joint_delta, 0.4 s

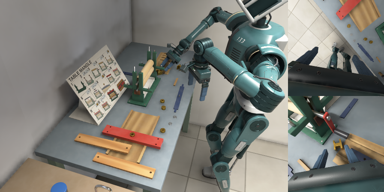R joints 66 78 -102 110 -136 16 33, 468 -321 51, 63 33 -70, 46 -89 1, 54. L joints 122 72 -101 126 -71 100 -106, 336 291 305, 1 0 -100, 34 -94 0, 110. Torso joints 479. Base. Camera 504 1197 952, 5 -79 -61, -100 -7 0

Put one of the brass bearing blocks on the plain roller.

R456442528435455488538489 B500500500
